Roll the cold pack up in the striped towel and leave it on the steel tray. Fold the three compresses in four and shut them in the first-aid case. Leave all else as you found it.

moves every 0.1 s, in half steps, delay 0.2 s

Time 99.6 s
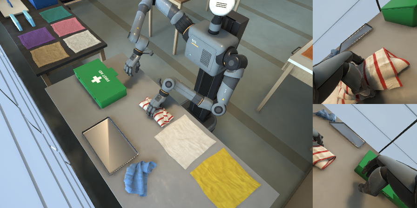C552 R468739501500600500428500431030t516524623i526570624m506570625r485570621e499653597 L505770445500600500572500569083t517501624i528403626m506400624r483400621e606748436

Lt500496500m500505500r500505500
Lt500495500i500502499m500505500r500505500
Lt500495500i500505500m500505500r500505500
Li499506500m500505500r500505500
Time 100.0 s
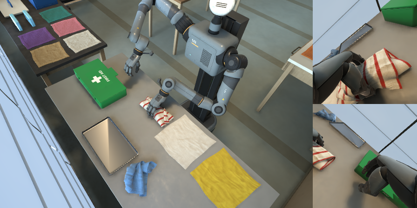C552 R468739501500600500428500431030t516524623i526570624m506570625r485570621e499653597 L505770445500600500572500569076t517497624i528403625m506406624r483407621e606748436

Lt500496500i499506500m500505500r500505500
Lt500495500i500505500m500505500r500505500
Lt499500500i499506500m500505500r500505500
Lm500505500r500505500
Lt500499500i499506500m500505500r500505500
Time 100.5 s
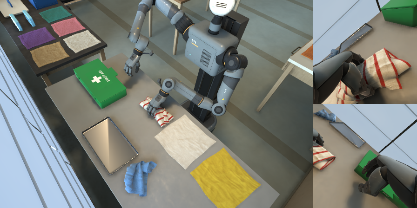C552 R468739501500600500428500431030t516524623i526570624m506570625r485570621e499653597 L505770445500600500572500569071t517497623i528409624m506410624r484411621e606748436

Lt500498500i499506500m500505500r500505500
Lm500505500r500505500
Li499506500m500505500r500505500
Lt500497501m500505500r500505500
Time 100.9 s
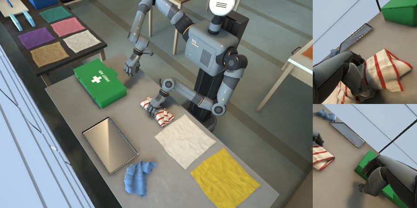C552 R468739501500600500428500431030t516524623i526570624m506570625r485570621e499653597 L505770445500600500572500569071t517501623i527414625m506413625r484414621e606748436

Lm500505500
Lt500497501i499505500m500505500r500505500
Lt500497501i500505500m500505500r500505500
Lt500497501m500505500
